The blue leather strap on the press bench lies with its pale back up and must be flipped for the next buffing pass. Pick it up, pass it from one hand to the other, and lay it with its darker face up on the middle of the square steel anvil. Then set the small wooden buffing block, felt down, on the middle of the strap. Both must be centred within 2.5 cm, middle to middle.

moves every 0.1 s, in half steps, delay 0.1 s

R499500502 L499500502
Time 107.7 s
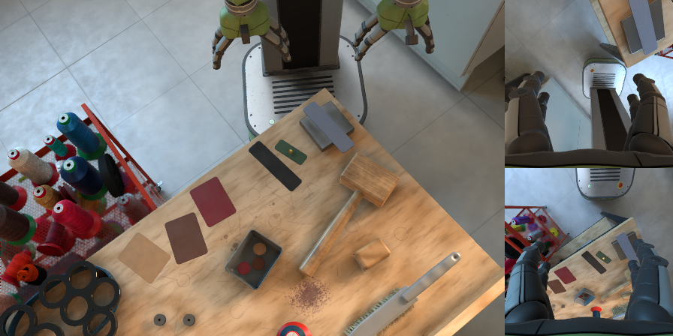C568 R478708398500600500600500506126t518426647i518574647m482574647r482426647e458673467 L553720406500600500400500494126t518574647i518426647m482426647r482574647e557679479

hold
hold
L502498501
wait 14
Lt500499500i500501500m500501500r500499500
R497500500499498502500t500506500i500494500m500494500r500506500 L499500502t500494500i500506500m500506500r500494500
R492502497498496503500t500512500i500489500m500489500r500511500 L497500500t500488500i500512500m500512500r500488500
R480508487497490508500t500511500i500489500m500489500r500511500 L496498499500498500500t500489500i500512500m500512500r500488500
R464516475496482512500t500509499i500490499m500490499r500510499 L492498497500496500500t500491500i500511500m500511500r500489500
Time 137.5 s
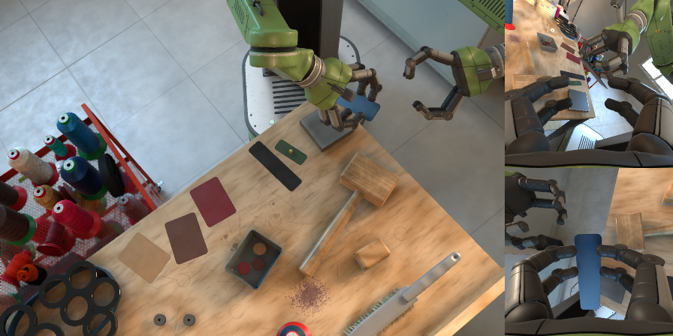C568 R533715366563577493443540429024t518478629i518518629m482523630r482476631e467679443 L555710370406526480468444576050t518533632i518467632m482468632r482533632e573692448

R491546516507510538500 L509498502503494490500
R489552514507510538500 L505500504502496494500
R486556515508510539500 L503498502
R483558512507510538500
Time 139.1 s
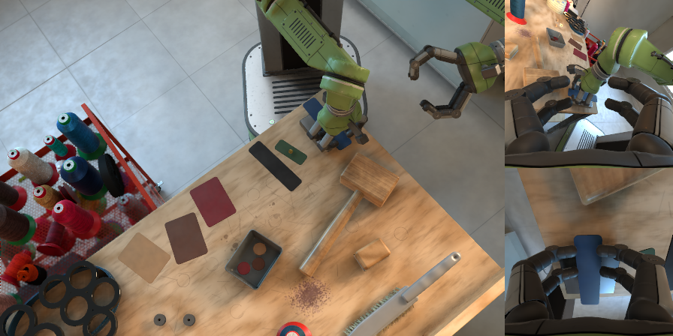C568 R523759372500600500416500445024t518478629i518518629m482523630r482476631e481681435 L558710370408532477462444574050t518533632i518467632m482468632r482533632e573691449

hold
hold
hold
R496500502
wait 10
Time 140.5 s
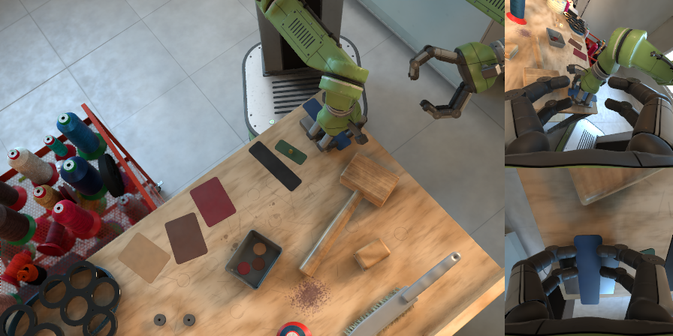C568 R523759372500600500416500445024t518477629i518518629m482523630r482476631e480681435 L558710370408532477462444574050t518533632i518467632m482468632r482533632e573691449

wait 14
Rt500499501
Rt500497501i500504501m500499499r500502499
Rt500493502i500511502m500505501r500495500
Rt500491502i500514503m500509501r500491501
Rt500492502i500512502
Rt500496501i500511502m500506501
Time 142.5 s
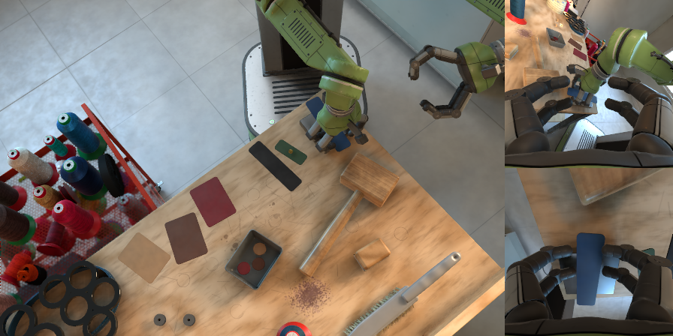C568 R523759372500600500416500445041t518470631i518527630m482529631r482471631e480681435 L558710370408532477462444574050t518533632i518467632m482468632r482533632e573691449

R497498500
R497496500i500501501r500498501
R499490502i500499500
R499476502i500498500
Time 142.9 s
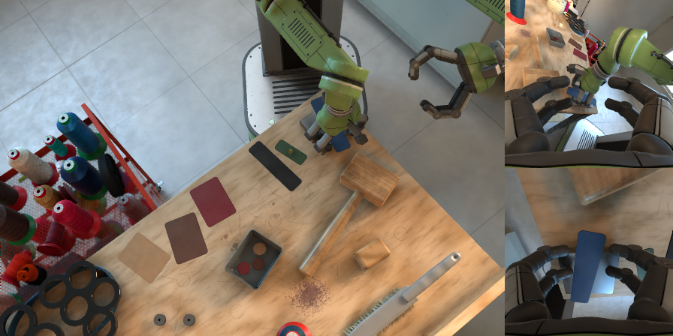C568 R522759372500600500416500445051t518467632i518534632m482533632r482467632e480681435 L558710370408532477462444574050t518533632i518467632m482468632r482533632e573691449

R499462502t500498503i500502504m500503504r500497504
R499446502t500494509i500504510m500508511r500495510
R500434497t500486514i500512513m500512513r500488513
R502426487498500499500t500487511i500509509m500508509r500491509
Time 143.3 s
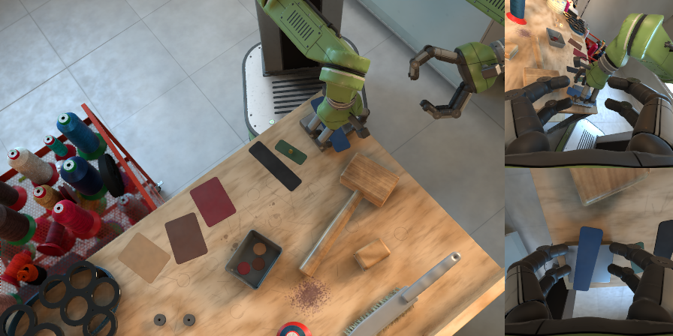C568 R523750372500600500416500445059t518463638i518538639m482539639r482462639e480678435 L558710370408532477462444574050t518533632i518467632m482468632r482533632e573691449

R503422472497500498500i500509505m500507505r500491505
R509422452494500495500t500497501
R512424437490500493500
R515422424486500492500
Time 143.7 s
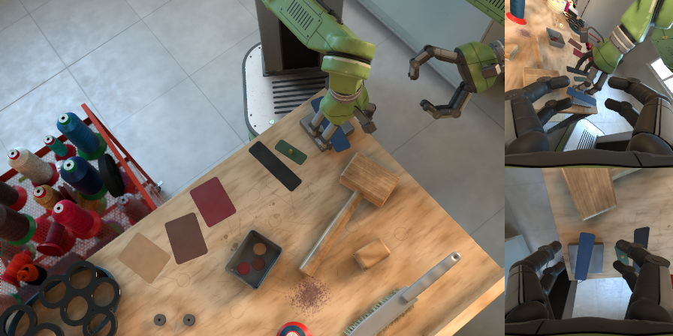C568 R524734364503600496417500445081t518452647i518549646m482548646r482451646e481672433 L558710370408532477462444574050t518533632i518467632m482468632r482533632e573691449

R517426418481500488500
R518436416476500485500
R515450416475500484500
R515466416472500481500
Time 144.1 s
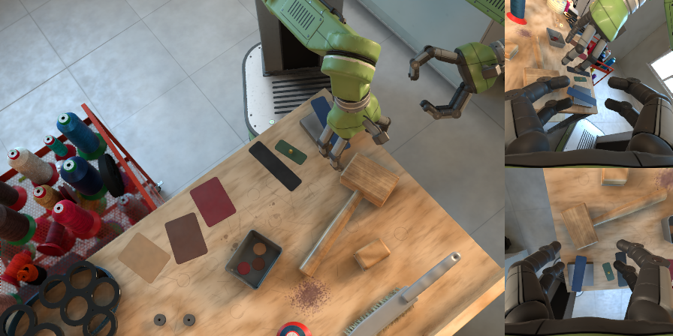C568 R529720346511598483416500445081t518451646i518549646m482549647r482451646e483666424 L558710370408532477462444574050t518533632i518467632m482468632r482533632e573691449

R517482418470500480500
R515494416469502482500
R515498416470502483500
R515500416473500482500
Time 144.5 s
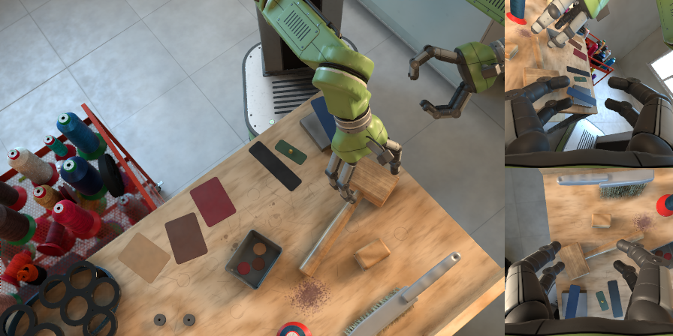C568 R533716327523590464416500446081t518451646i518549646m482549647r482451646e483667419 L558710370408533477462444574050t518533632i518467632m482468632r482533632e573691449

R517502418475500484500
R516502419478500486500
R515500424481500488500
R512500437486500492500
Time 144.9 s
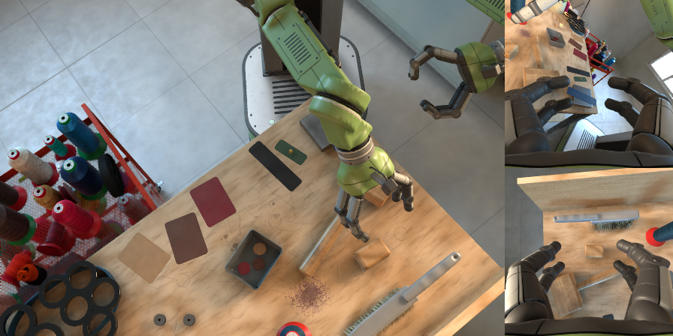C568 R537716309532581451416500445081t518451646i518549646m482549647r482451646e484666412 L558710370408533477462444574050t518533632i518467632m482468632r482533632e573691449

R510502453491500496500
R505500474495500496500
R500500490
R498500499
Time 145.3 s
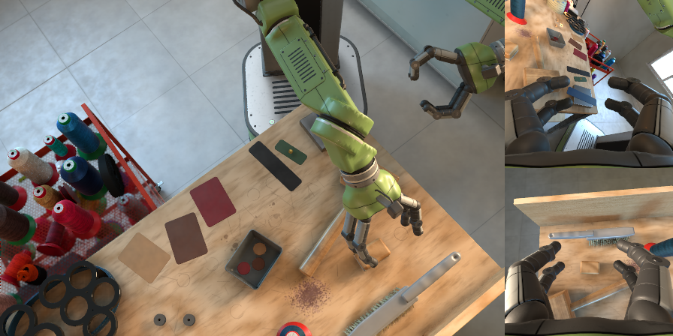C568 R539716299535577447416500445081t518451646i518549646m482549647r482451646e486661404 L558710370408532477462444574050t518533632i518467632m482468632r482533632e572691449

hold
hold
hold
R498500503
R498508503 L498508503
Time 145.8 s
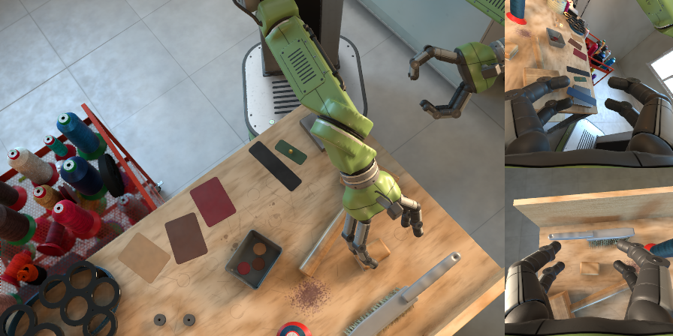C568 R539716299535577446416500445081t518451646i518549646m482549647r482451646e486660403 L558710370408532477462444574050t518533632i518467632m482468632r482533632e573691449

R498520503e500528500 L498522503e501532498
R498536503e500546500 L497536500e502550497
R498550503e500552500 L497548500e502554497
R497554500e501546498 L499556502e501550498
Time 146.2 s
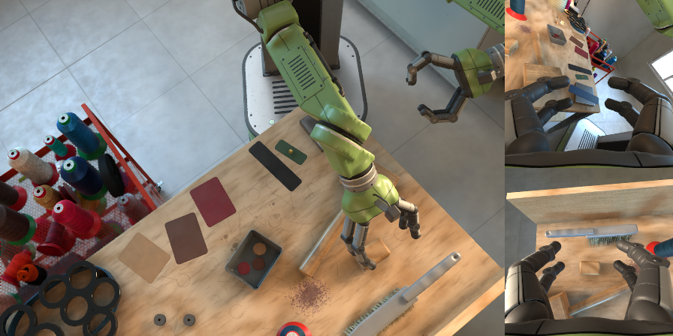C568 R539723299535577446416500445081t518451646i518549646m482549647r482451646e486666403 L558716370408532477462444574050t518533632i518467632m482468632r482533632e572697449

R498556503e501546498 L499556502e501550498
R498548503e501546498 L499548502e501548498
R498542503e501544498 L498542503e501546498
R498540503e501542498 L498540503e501544498
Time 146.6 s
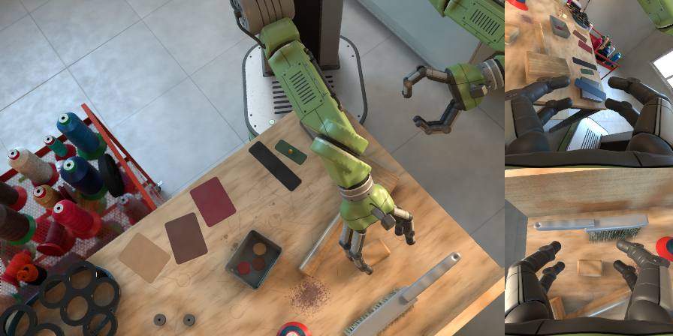C568 R539734299535577446416500445081t518451646i518549646m482549647r482451646e486676403 L558728370408532477462444574050t518533632i518467632m482468632r482533632e573708449

R498542503e501542498 L498540503e501544498
R498538503e501542498 L499538502e502544497
R498526503e500538500 L499528502e502540497
R498512503 L499514502
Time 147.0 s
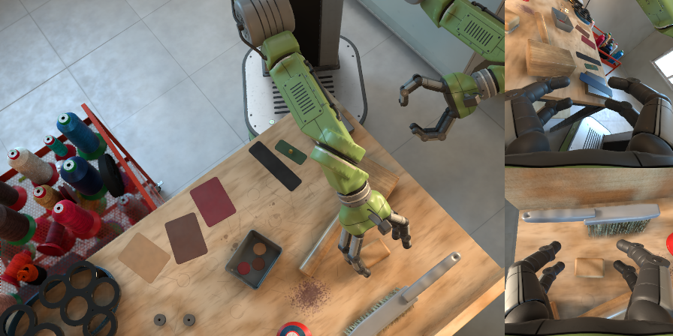C568 R539743299535577446416500445081t518451646i518549646m482549647r482451646e486686403 L558736370408532477462444574050t518533632i518467632m482468632r482533632e572717449

hold
hold
hold
hold
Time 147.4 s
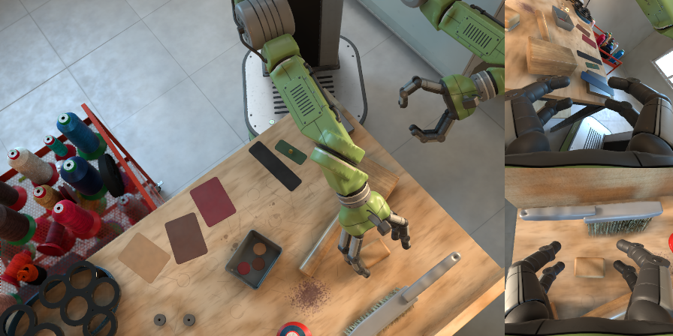C568 R539744299535577446416500445081t518451646i518549646m482549647r482451646e486689404 L558737370408532477462444574050t518533632i518467632m482468632r482533632e573720449

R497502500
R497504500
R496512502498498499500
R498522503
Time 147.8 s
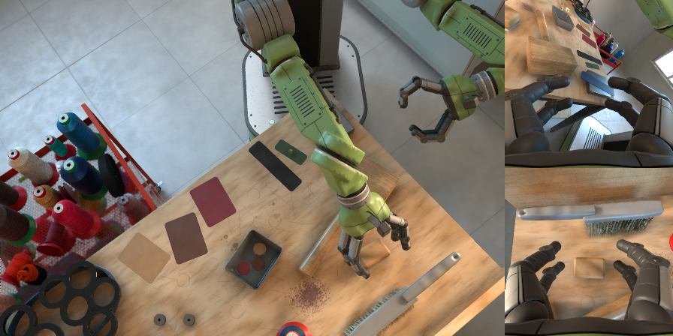C568 R539745299535577446416500445081t518451646i518549646m482549647r482451646e486689403 L558737370408532477462444574050t518533632i518467632m482468632r482533632e573720449

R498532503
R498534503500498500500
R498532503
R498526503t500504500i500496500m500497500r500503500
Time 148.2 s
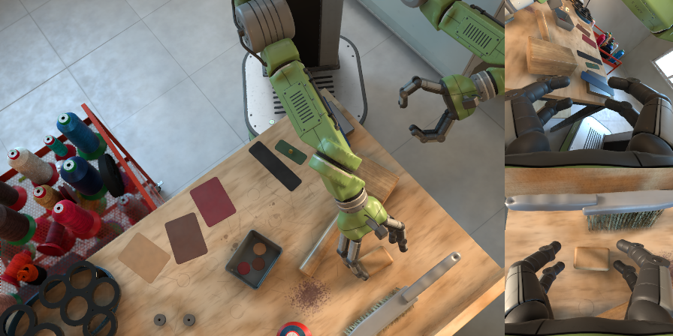C568 R539752299536576447417500444081t518451646i518549646m482549647r482451646e486690403 L558737370408532477462444574050t518533632i518467632m482468632r482533632e573720449

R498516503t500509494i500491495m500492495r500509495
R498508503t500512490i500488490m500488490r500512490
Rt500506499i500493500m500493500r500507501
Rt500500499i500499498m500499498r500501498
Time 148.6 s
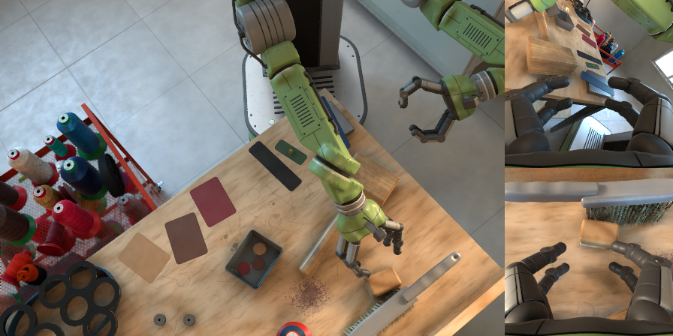C568 R539755299536577447417500444059t518462639i518538640m482538640r482462640e486690402 L558737370408532477462444574050t518533632i518467632m482468632r482533632e573720449

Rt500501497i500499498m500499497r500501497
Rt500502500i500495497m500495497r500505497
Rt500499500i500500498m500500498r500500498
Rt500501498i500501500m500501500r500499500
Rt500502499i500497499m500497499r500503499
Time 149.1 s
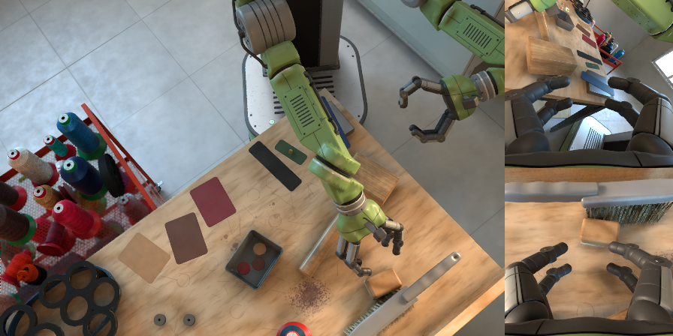C568 R539755299536576447417500444057t518463640i518535639m482535639r482464639e486690402 L558737370408532477462444574050t518533632i518467632m482468632r482533632e573720449

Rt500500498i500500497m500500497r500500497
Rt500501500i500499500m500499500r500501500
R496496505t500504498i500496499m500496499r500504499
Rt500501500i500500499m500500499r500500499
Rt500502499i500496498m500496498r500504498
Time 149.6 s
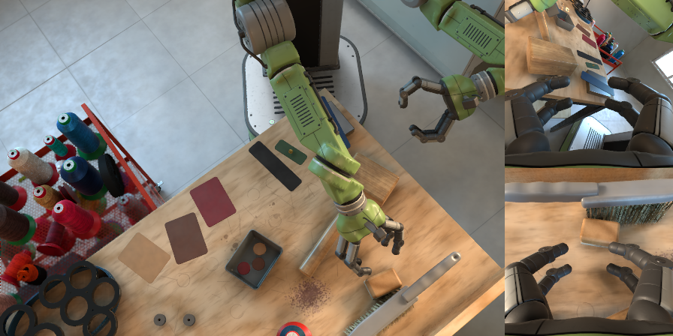C568 R539755299536577447417500444053t518465638i518534638m482535638r482465638e486690402 L558737370408532477462444574050t518533632i518467632m482468632r482533632e573720449

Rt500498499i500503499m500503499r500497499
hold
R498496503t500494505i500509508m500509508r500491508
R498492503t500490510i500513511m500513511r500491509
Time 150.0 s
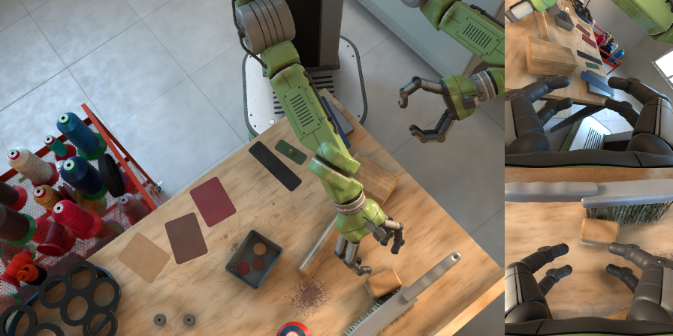C568 R539755299536577447417500444054t518464637i518535636m482535636r482465637e486690402 L558737370408532477462444574050t518533632i518467632m482468632r482533632e573720449

R498478503t500489508i500512508m500512508r500489508
R499458502r500493504
R501436496494502498500t500497501i500502501m500502501
R502422487489504494500
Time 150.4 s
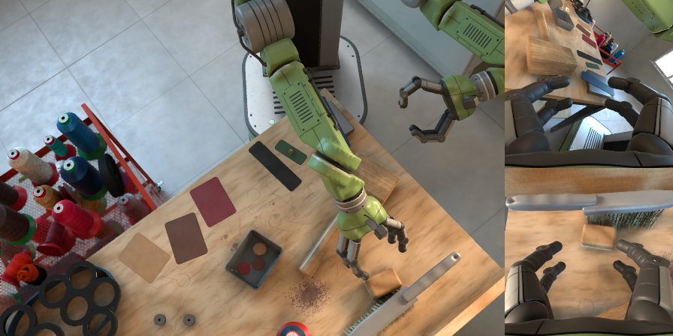C568 R539749299536576446417500444079t518453646i518548646m482548646r482452646e486690403 L558737370408532477462444574050t518533632i518467632m482468632r482533632e573720449

R506416469483508490500t500499500
R509416454475512484500t500499500
R512428451470512483500 L497498500
R511446456474512485500
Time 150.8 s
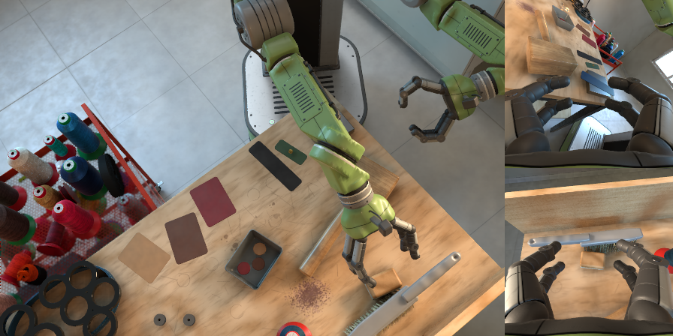C568 R541732291538564434414500450081t518452646i518549647m482549647r482451647e486689404 L558737370408532477462444574050t518533632i518467632m482468632r482533632e573720449

R507466468481508488500
R502484484488504493500
R498494496
hold
